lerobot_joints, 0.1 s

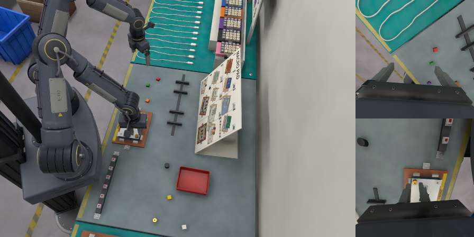R joints -72 63 -62 126 59 40 84, 333 -78 872, 1 1 -100, -92 38 0, 21. L joints -4 33 -19 97 -13 47 17, 477 299 927, 1 0 -100, 34 -94 1, 110. Torso joints 539. Base. Camera 269 -674 1912, 21 49 -85, 93 -37 2
{"right_j1.pos": -72.4, "right_j2.pos": 62.6, "right_j3.pos": -61.6, "right_j4.pos": 126.1, "right_j5.pos": 59.3, "right_j6.pos": 40.1, "right_j7.pos": 84.0, "right_grip.pos": 19, "left_j1.pos": -4.0, "left_j2.pos": 32.9, "left_j3.pos": -18.7, "left_j4.pos": 97.4, "left_j5.pos": -12.8, "left_j6.pos": 47.4, "left_j7.pos": 16.5, "left_grip.pos": 100, "t1.pos": 538.8, "forward.pos": 0.0, "left.pos": 0.0, "turn_left.pos": 0.0}

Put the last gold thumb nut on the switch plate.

{"right_j1.pos": -75.7, "right_j2.pos": 60.7, "right_j3.pos": -65.8, "right_j4.pos": 125.8, "right_j5.pos": 54.8, "right_j6.pos": 43.9, "right_j7.pos": 87.4, "right_grip.pos": 19, "left_j1.pos": -4.0, "left_j2.pos": 32.9, "left_j3.pos": -18.7, "left_j4.pos": 97.3, "left_j5.pos": -12.8, "left_j6.pos": 47.4, "left_j7.pos": 16.5, "left_grip.pos": 100, "t1.pos": 538.7, "forward.pos": 0.0, "left.pos": -0.1, "turn_left.pos": 0.0}
